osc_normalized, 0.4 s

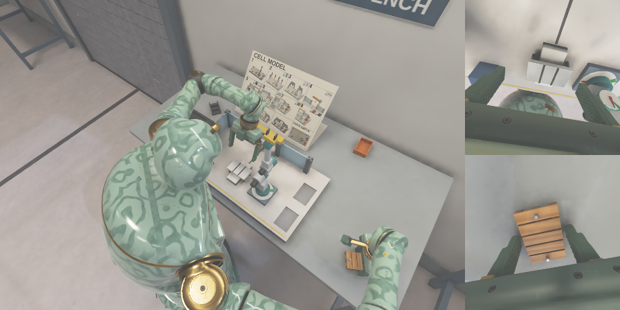R 579 -291 -2, 0 0 -100, 49 87 0, 67. L 359 212 98, -29 -17 -94, 50 -87 0, 108. Base. Camera 173 -344 909, 14 56 -82, 94 -34 -7

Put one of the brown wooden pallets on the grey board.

[-0.020, 0.023, 0.050, 0.000, 0.000, 0.049, 0.20, 0.000, 0.000, 0.000, 0.000, 0.000, 0.000, -0.96, 0.000, 0.000, 0.000]
